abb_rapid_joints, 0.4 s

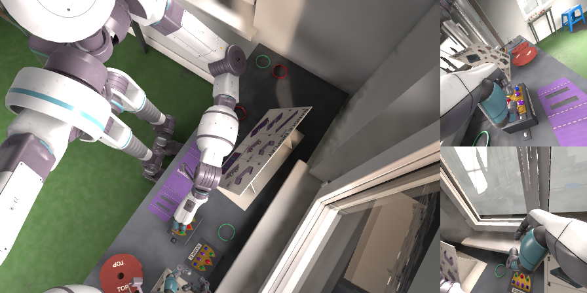R joints -6 126 -44 119 77 37 73, 461 -497 306, 19 68 -71, 97 -26 0, 12, tips 24 35 133, 26 81 135, 9 54 93. L joints 53 9 -84 99 59 -46 -22, 346 -340 68, -4 -22 -97, 19 95 -23, 7, tips 24 -39 133, 26 -78 135, 9 -55 93. Torso joints 548. Camera 513 -391 1420, -9 26 -96, 96 29 -1
T_ROB_R: MoveAbsJ [-6.2,126.2,-43.6,118.5,77.4,36.6,73.4], vmax, fine, tool0;
T_ROB_R: g_MoveTo 11.7;
T_ROB_R: Set_thumb [24.3,35.5,132.9];
T_ROB_R: Set_index [25.9,80.7,135.2];
T_ROB_R: Set_middle [8.8,54.4,92.9];
T_ROB_L: MoveAbsJ [52.8,9.5,-84.0,99.5,58.5,-46.0,-22.0], vmax, fine, tool0;
T_ROB_L: g_MoveTo 7.2;
T_ROB_L: Set_thumb [23.8,-38.5,133.1];
T_ROB_L: Set_index [26.2,-77.6,135.3];
T_ROB_L: Set_middle [8.8,-54.7,93.1];
Set_torso [548.0];

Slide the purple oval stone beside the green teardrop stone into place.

T_ROB_R: MoveAbsJ [-6.2,126.2,-43.6,118.6,77.4,36.5,73.4], vmax, fine, tool0;
T_ROB_R: g_MoveTo 11.6;
T_ROB_R: Set_thumb [24.5,35.6,132.9];
T_ROB_R: Set_index [25.9,80.9,135.6];
T_ROB_R: Set_middle [8.8,54.4,93.0];
T_ROB_L: MoveAbsJ [51.6,10.3,-84.6,98.9,59.3,-44.3,-24.1], vmax, fine, tool0;
T_ROB_L: Set_thumb [23.8,-38.6,133.1];
T_ROB_L: Set_index [25.6,-77.9,135.1];
T_ROB_L: Set_middle [8.8,-54.7,93.2];
